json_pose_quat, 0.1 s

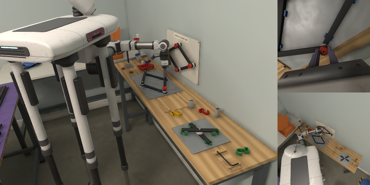R 653 -297 52, -1 0 -100, 94 34 -1, 27. Base. Camera -803 -767 723, 80 38 -47, 39 -92 -9
{"arm": {"position": [0.653, -0.297, 0.052], "rotation": [0.001, -0.573, -0.819, 0.003], "gripper": 0.027}, "base": [0.000, 0.000, 0.000]}

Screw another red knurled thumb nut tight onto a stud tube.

{"arm": {"position": [0.653, -0.298, 0.052], "rotation": [0.001, -0.402, -0.915, 0.008], "gripper": 0.037}}
